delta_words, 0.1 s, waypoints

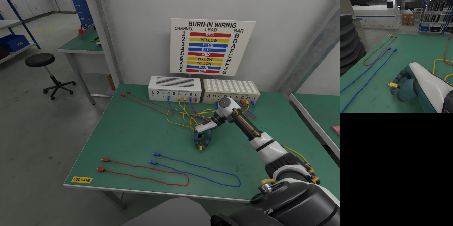R 160 600 346, -8 81 -58, -99 0 14, 2, tips 16 35 123, 16 59 125, 7 45 64, -10 42 57, -22 41 52. Base. Head -25 44. Camera 1435, 1 73 69, 100 -2 0

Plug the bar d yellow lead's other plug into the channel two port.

R up 10 close 2t500508498i501492498m500500500r500500499l500500500 B500500500 E505500
